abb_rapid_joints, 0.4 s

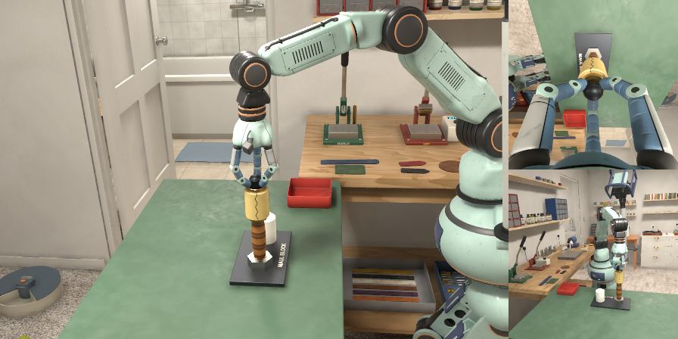R joints -38 33 67 -5 75 55, 469 354 237, 0 -1 -100, 96 -28 0, 23, tips 0 -19 146, 17 9 146, -18 10 146. Torso joints 285. Base. Camera 51 1406 765, 34 -85 -41, -94 -35 -5
MoveAbsJ [-37.7,32.6,66.6,-5.0,75.2,55.1], vmax, fine, tool0;
g_MoveTo 23.4;
Set_thumb [0.0,-19.0,145.8];
Set_index [16.8,9.4,146.2];
Set_middle [-18.3,9.9,146.4];
Set_torso [285.1];
Set_base [0.0,0.0,0.0];

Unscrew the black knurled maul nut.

MoveAbsJ [-37.8,32.4,66.7,-5.0,75.2,40.2], vmax, fine, tool0;
g_MoveTo 8.8;
Set_thumb [0.0,-3.4,137.6];
Set_index [-6.1,-3.6,132.2];
Set_middle [7.4,-3.7,131.0];
Set_base [0.0,-0.1,0.0];
